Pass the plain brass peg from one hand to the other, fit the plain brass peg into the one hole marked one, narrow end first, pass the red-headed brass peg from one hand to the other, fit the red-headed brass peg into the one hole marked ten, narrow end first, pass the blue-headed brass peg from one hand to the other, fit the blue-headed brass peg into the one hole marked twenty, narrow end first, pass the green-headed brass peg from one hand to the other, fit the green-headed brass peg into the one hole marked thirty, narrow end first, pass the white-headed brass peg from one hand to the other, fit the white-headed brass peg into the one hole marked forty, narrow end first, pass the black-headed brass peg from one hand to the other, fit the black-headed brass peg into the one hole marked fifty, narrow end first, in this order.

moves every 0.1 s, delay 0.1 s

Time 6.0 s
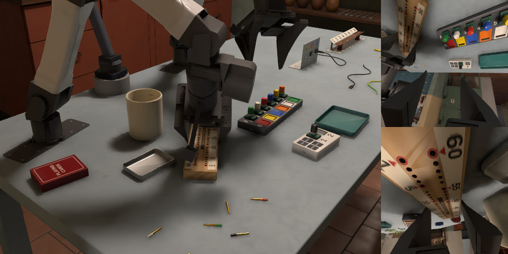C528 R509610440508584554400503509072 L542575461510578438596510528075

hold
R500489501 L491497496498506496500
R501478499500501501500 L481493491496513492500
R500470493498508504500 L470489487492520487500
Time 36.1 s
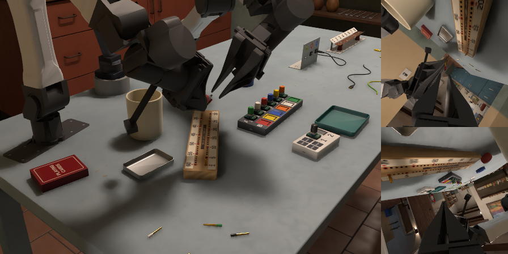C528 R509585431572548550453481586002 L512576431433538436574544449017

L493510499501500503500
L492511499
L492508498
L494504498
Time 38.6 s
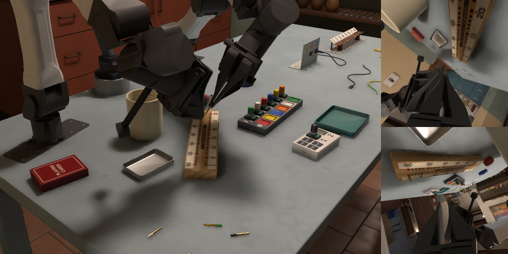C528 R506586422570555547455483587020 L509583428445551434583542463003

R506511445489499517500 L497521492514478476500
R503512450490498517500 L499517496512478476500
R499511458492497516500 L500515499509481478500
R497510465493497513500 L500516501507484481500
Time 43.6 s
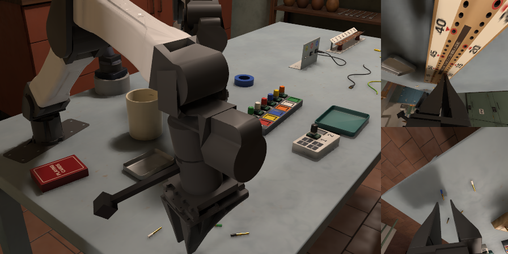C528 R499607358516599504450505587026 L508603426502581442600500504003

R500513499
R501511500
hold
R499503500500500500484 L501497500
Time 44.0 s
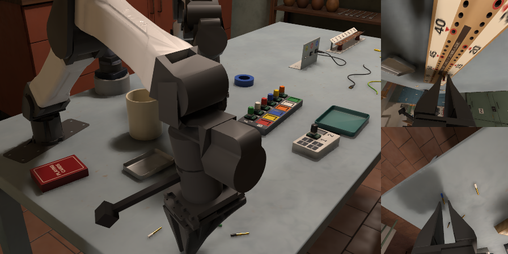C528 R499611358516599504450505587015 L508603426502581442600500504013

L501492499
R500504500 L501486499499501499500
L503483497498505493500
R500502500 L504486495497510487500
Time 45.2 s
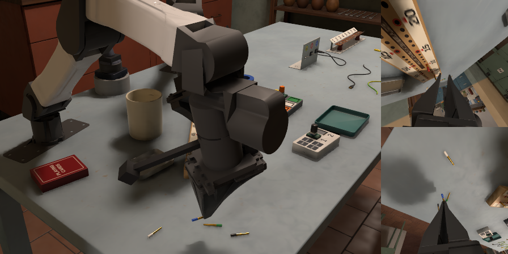C528 R509603373522597512470496595001 L513596420521569430578445470017

R529488559514519500500 L503491496500514471500
R526488559514519501500 L501490498501513471500
R522488556514517502500 L499488500502512471500
R518487553514516503500 L498487502502511471500
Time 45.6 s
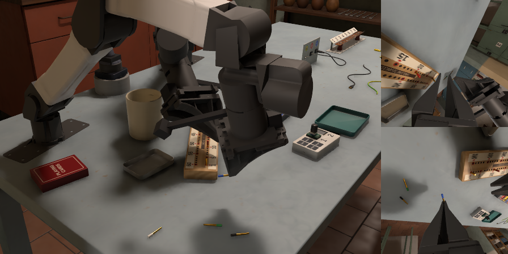C528 R521599395527594522494478597001 L514594419532559426546422458017

R514487546513514503500 L497487504503510472500
R511488538510511503500 L497489504503508475500
R508491527507508502500 L501491503503506479500
R505494519505505502500 L506493501502505483500
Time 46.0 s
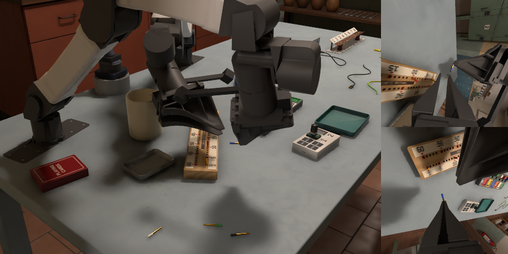C528 R527594412529590532513463592001 L513590420541549423510413451017

R504495513504503501500 L509496498501503489500
R503496509503502501500 L510498496
R502498505 L508499497500500498500
L504500499
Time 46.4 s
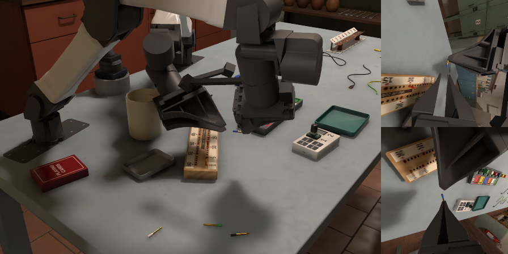C528 R529592418529589535518459589001 L516588419545543422494414449017

hold
hold
L505501498500500500496
L510501496
L512501495
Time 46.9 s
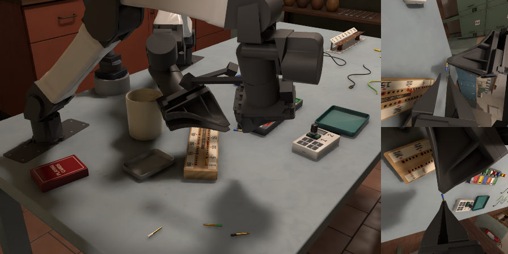C528 R529592418529589536519458589001 L517588419546543422494414449017

L511501496
L507501498
hold
L501501500
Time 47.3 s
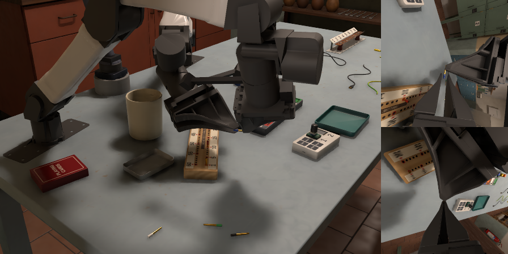C528 R529592418529589536519458589001 L521588418546543422494414449013

L501501500501500500487
hold
L500501499500501500500
hold
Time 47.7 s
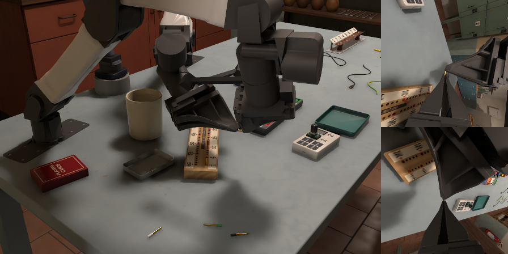C528 R529592418529589536519458589001 L522588418546543422494414449003

hold
hold
R499500501501501501514
hold
hold
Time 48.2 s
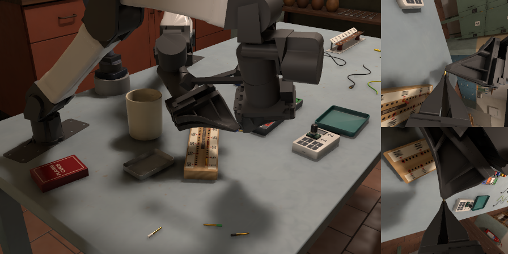C528 R529592418529589535519458589008 L522588418546543422494414449003

R500500501500500500500
hold
hold
R500497497500500500500 L497501502499499503500
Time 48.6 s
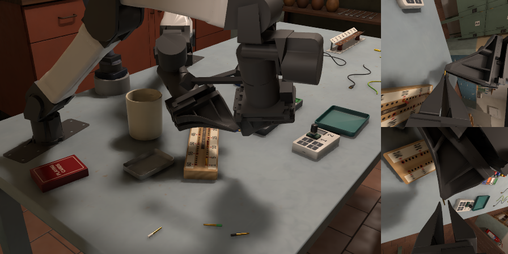C528 R529592418529589535519458589015 L522588418546543422494414449003

R501490489499498499500 L491501505497497506500
R493492480497494496500 L491500511494493513500
R478502471495490492500 L494500517490490522500
R466512471493488491510 L498501521486486529500
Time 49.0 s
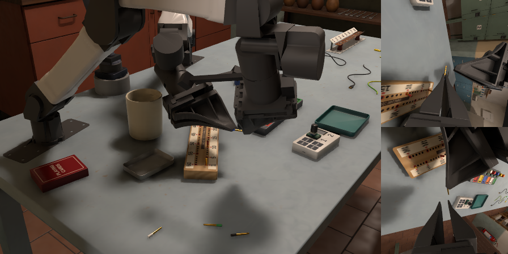C528 R528590414530589535516460590015 L519588420545544422502412452003

R464515478492488491500 L497502523485484533500
R470515485494490492500 L497503524485483534500
R477513492496493495500 L496503525485482535500
R486509497497496497500 L494504524486481535500
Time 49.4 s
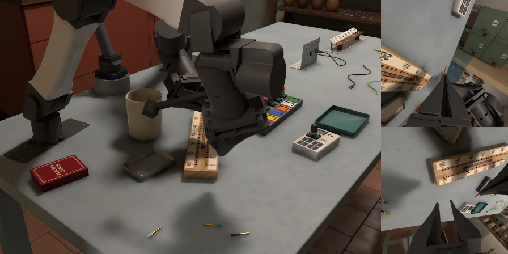C528 R515595405535588531496468595025 L519589429542548423552418477003

L493503524486481535500
L491502523486480535500
R500500499 L490502522486480535500
L488502520487480534500
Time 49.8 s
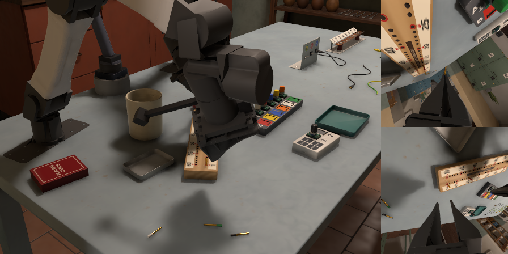C528 R512597405536588531494469595025 L516590438538552424585448507003

L488501520488480534500
L488503518489481531500
L490508515491483526500
L492513511494488519500
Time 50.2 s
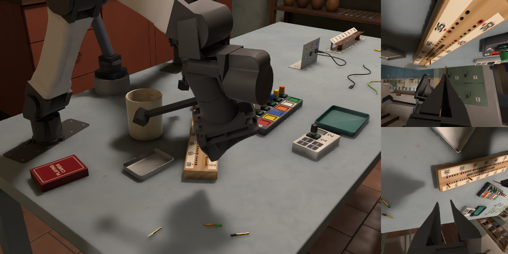C528 R512597405536588531494469595025 L512591445534556425593490535003

L495516506497493511500
L498514502
hold
hold
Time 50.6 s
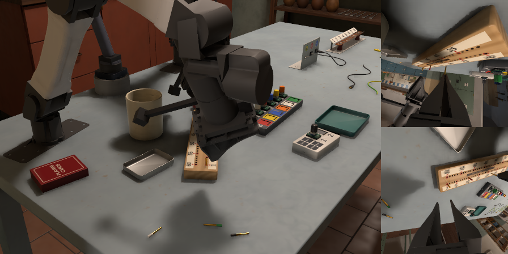C528 R512597405536588531494469595025 L510596447533558426590504543003

hold
L499501500499499501500
L498502501499499502500
L499502501499499502500
hold
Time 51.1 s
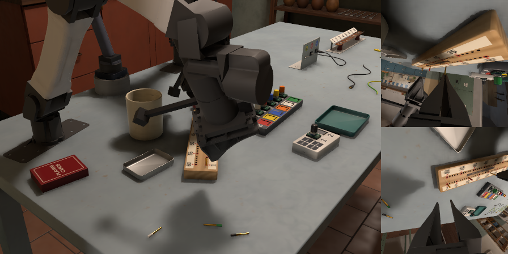C528 R512597405536588531494469595025 L510597447533558426590505544003

hold
hold
L500500500
L499502500
L499502499
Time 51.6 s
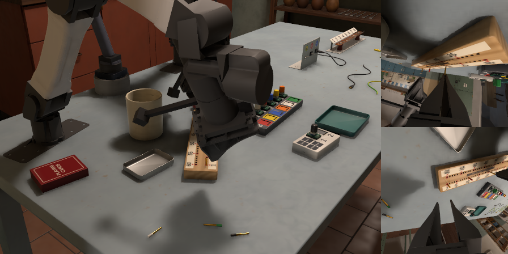C528 R512597405536588531494469595025 L510598448533558426589506544003

L500502499
hold
L500503500
L500503500
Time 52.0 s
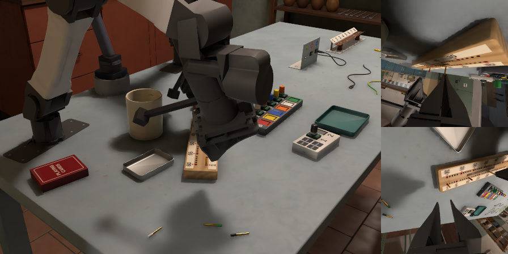C528 R512597405536588531494469595025 L510598447533558425589506544003

L500504501
hold
hold
hold
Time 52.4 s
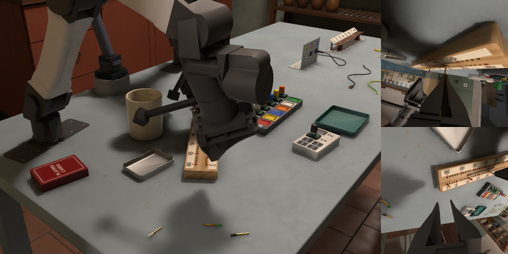C528 R512597405536588531494469595025 L510599447533557425589506544003

R501502490497501501500 L499504500
R501505479493503503500 L499506500501500500500
R499507465488505506500 L500508500502500500500
R497508455485507508500 L500510501
R494508449483508509500 L499515508506500501500
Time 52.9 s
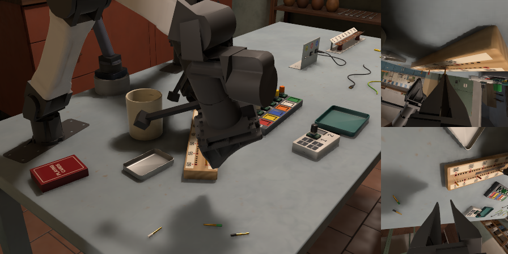C528 R512598400534591525497475597025 L509600447533558425589506544003

R492508449483509509500 L498520516510501501500
R491511456486508508500 L496527524515501502500
R493515466489506507500 L496533531518501502500
R495517480 L496534532519502502500
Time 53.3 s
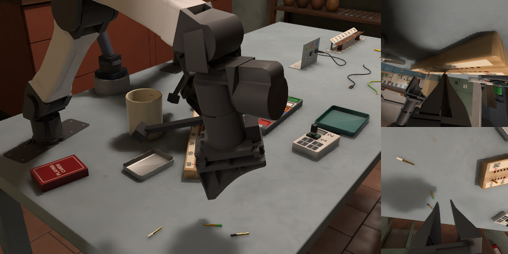C528 R510602380524597499510498599025 L509602448533559426590506544003

R498515491497502502500 L497532532518501501500
R500510498
L498530529517501501500
L499520519511501501500
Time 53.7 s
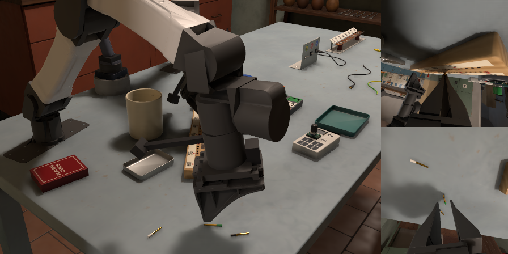C528 R508607375520598493513505599025 L509603448533560427589505544003

L499509508505501500500
L499503502502500500500
L501498498500500500500
L501498497499500500500
hold
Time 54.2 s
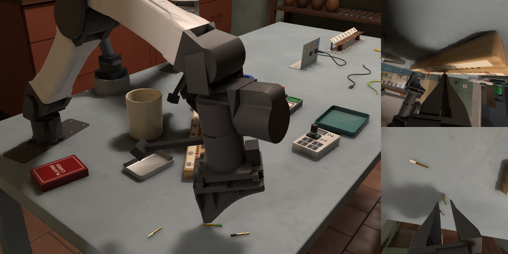C528 R508607375520598493513504599025 L510602447534559426589505545003

hold
hold
R500507500500501500490 L500499498499500500510
R500512501
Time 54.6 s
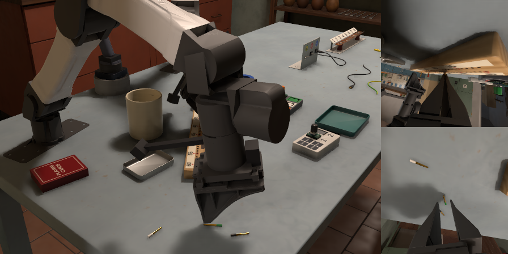C528 R508607375520598493513504599021 L509602447534559426589505545003

R500513501
R500510500
R501507500
R500503500500500500484
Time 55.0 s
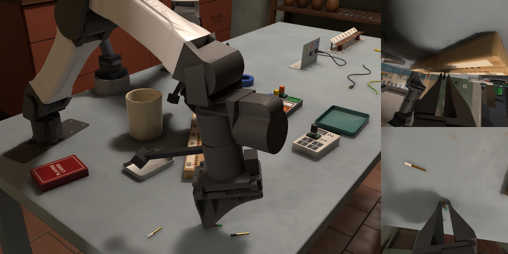C528 R509611375520598493514504599015 L509602447534559426589505545013

hold
R500503501
hold
R500501501 L500497498
R500494502 L500490498
R499485505502498499500 L501481497500502501500
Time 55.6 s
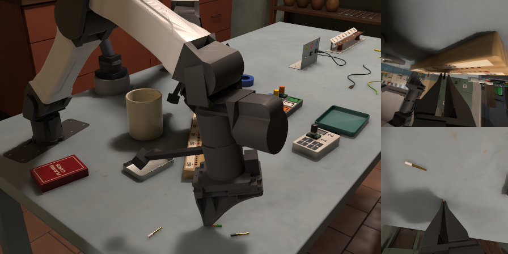C528 R509611374520598492513505599001 L509602447534559426589505545013

R497475517506493494500 L502471489503510503500
R495468532511487487500 L502465480505519506500
R493469545514482481500 L502464474504527509500
R490472552515480478500 L502467473504531511505
